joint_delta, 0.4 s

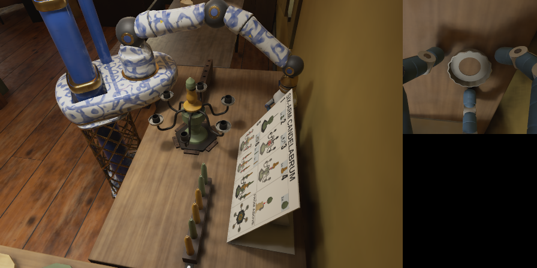R joints 27 73 -29 55 33 59 -1, 529 -395 775, 0 1 -100, 58 -81 -1, 67, tips 0 -42 146, 36 21 146, -36 21 146. Torso joints 537. Base. Camera -67 -1019 1551, 24 64 -72, 91 -40 -5

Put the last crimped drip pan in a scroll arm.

R500499500501500499500480t500508500i494497500m506497500 B500500500
